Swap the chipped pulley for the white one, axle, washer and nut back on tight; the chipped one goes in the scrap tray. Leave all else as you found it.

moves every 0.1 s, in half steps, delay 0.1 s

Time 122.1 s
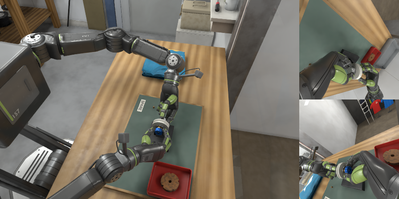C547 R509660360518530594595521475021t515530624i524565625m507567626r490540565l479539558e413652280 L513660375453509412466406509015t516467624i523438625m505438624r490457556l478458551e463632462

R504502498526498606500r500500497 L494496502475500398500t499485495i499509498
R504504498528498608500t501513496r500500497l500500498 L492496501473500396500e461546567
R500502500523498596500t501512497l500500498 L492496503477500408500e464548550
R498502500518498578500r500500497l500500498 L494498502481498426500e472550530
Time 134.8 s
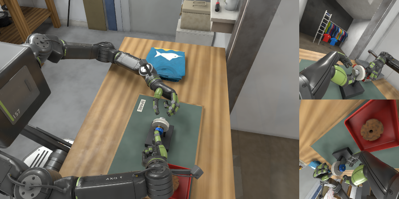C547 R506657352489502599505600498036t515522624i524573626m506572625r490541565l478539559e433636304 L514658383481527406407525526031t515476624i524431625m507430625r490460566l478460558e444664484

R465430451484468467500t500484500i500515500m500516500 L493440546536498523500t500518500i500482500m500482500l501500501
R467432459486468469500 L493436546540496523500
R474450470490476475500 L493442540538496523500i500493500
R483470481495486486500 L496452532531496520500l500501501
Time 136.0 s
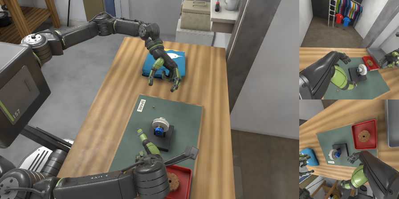C547 R498641340467520592533594492067t515506624i524588626m506588625r490541566l479539560e430624297 L512640399474559423404489525067t514495624i524412625m507412625r490460566l479461560e447631493

L496498498
hold
hold
hold
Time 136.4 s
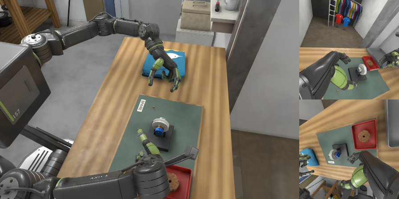C547 R498641340467520592533594492067t515506624i524588626m506588625r490541566l479539560e430624297 L512640399473559423404490525067t514495624i524412625m507412625r490460566l479461560e447632493

done
